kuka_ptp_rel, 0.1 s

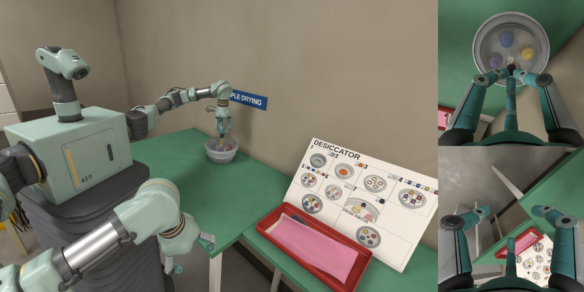R joints 86 30 -76 101 -113 97 132, 489 -30 136, -1 39 -92, 0 92 39, 80, tips 0 -48 147, 41 24 147, -42 24 147. L joints 83 109 -68 96 -134 131 70, 211 661 164, 1 0 -100, -64 77 0, 7, tips 0 13 147, 10 -5 147, -9 -5 147. Torso joints 343. Base. Camera 725 -332 616, -42 79 -44, 87 48 3

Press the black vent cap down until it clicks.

R: GRIP(80.5)
L: GRIP(0.3)
L: SET_thumb({thumb_x 0.0, thumb_y -1.8, thumb_z -0.2})
L: SET_index({index_x -1.4, index_y 0.8, index_z -0.4})
L: SET_middle({middle_x 1.4, middle_y 0.8, middle_z -0.4})
